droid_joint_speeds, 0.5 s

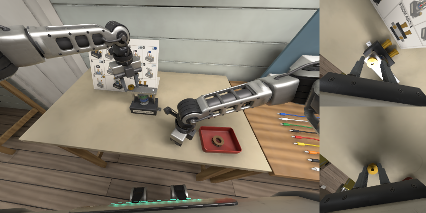R joints 82 34 -111 123 -111 73 -139, 306 -100 15, 0 0 -100, 80 -60 0, 27. L joints 96 25 -98 80 -84 85 -98, 512 111 155, 0 0 -100, 47 -88 0, 46. Torso joints 427. Base. Head -3 50. Camera 117 -4 475, 64 -3 -77, -5 -100 0

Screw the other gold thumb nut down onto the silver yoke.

[0.11, 0.02, 0.09, 0.06, 0.16, 0.08, 0.00, 1.00, 0.07, 0.04, 0.04, 0.01, 0.05, 0.09, -0.03, 0.58, 0.000, 0.000, 0.000, 0.000, 0.00, 0.00]
